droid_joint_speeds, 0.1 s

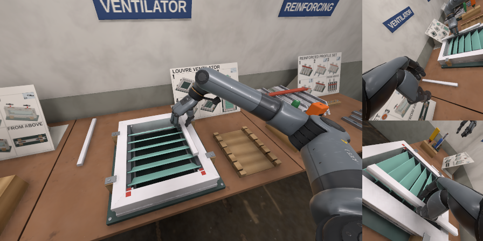R joints 60 57 -44 98 106 -78 -47, 573 -120 101, 4 -2 -100, -9 100 -3, 16, tips 16 30 123, 25 63 124, 6 63 124, -13 42 57. L joints 53 109 -34 89 139 -72 -41, 526 453 297, 12 -10 -99, -71 69 -16, 42, tips 17 -17 123, 26 -76 124, 6 -76 125, -13 -40 67. Torso joints 552. Base. Camera 134 -18 499, 76 -16 -63, -21 -98 0

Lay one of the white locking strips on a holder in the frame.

[-0.08, 0.37, -0.12, 0.52, 0.15, 0.26, 0.16, 0.99, 0.000, 0.000, 0.000, 0.000, 0.000, 0.000, 0.000, 0.000, 0.000, 0.000, 0.000, 0.000, -0.01, 0.04, 0.00, 0.03, 0.03, 0.01, -0.01, 0.56, 0.000, 0.000, 0.000, 0.000, 0.000, 0.000, 0.000, 0.000, 0.000, 0.000, 0.000, 0.000, 0.000, 0.000, 0.000, 0.00]
